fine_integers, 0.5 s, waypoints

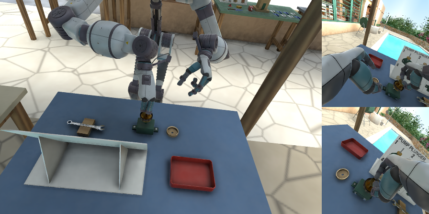R 714 170 138, 0 -2 -100, 96 28 0, 0, tips 24 42 133, 28 71 135, 9 54 86. L 587 312 204, 54 -54 -64, -71 -70 -1, 36, tips 21 -19 153, 21 -97 154, 8 -54 93. Camera 1274 306 716, -71 -10 -69, -23 97 10
71414,16975,13828,18708,25031,-250,0,2432,4234,13297,2771,7073,13465,878,5376,8560,58729,31219,20432,23869,-10042,11210,3642,2150,-1882,15303,2135,-9721,15431,813,-5407,9311

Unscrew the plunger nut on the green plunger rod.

71474,17047,13943,7163,30524,-76,0,2532,4934,12997,2871,6473,13165,879,5374,8046,58764,31290,20393,23877,-10037,11202,3646,2154,-1870,15302,2120,-9725,15426,812,-5399,9312
